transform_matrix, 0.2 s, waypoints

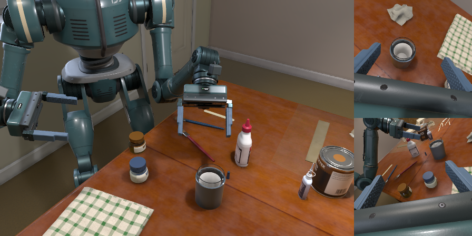R 446 -149 217, 27 95 -18, 93 -31 -22, 110. L 575 165 180, 74 -34 -59, -41 -91 0, 110. Camera 1106 -120 633, -77 30 -57, 37 93 0
right matrix: 0.262 0.927 0.270 0.446 0.112 -0.307 0.945 -0.149 0.959 -0.217 -0.185 0.217; gripper: 0.110
left matrix: 0.537 -0.412 0.736 0.575 -0.239 -0.911 -0.335 0.165 0.809 0.004 -0.588 0.180; gripper: 0.110

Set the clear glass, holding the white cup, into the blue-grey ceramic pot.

right matrix: 0.262 0.927 0.270 0.446 0.113 -0.307 0.945 -0.149 0.959 -0.217 -0.185 0.217
left matrix: 0.542 -0.411 0.733 0.572 -0.242 -0.912 -0.332 0.165 0.805 0.003 -0.594 0.182
